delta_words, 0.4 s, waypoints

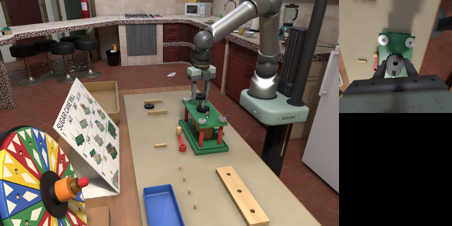R 133 403 986, 0 100 1, 92 0 39, 49. Base. Camera 592, 0 45 90, 100 -1 0

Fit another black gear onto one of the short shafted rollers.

R left 1 down 4 away 1 tipaway 0 close 10 B500500500
